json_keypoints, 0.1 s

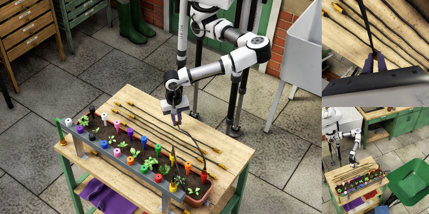R 660 52 894, 4 14 -99, 61 -79 -8, 13. Base. Camera 1743 504 2199, -63 -30 -72, -43 90 -1
{"arm": {"points": [654.9, 35.4, 1012.5, 649.9, 64.8, 895.2, 669.8, 39.0, 892.4]}, "base": [0.0, 0.0, 0.000]}

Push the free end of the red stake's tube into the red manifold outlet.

{"arm": {"points": [661.0, 37.8, 1057.9, 668.7, 65.4, 941.0, 680.6, 48.8, 939.6]}}
